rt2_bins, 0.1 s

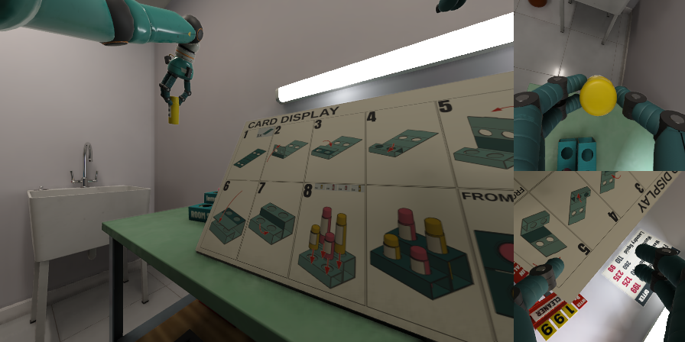R 447 -18 314, 59 59 -55, 0 68 74, 73, tips 0 -46 146, 12 44 146, -12 45 147. L 454 715 420, 4 61 -79, 96 21 21, 26, tips 0 22 145, 12 -20 146, -12 -23 146. Base. Head 40 0. Camera 165 58 153, 76 65 0, 65 -76 0

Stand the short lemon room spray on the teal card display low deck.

0 128 128 128 128 128 128 108 128 128 128 128 128 128 128 128 128 129 114 118 123 130 141 233 128 128 128 128 128 128 128 128 128 128 128 128 128 128
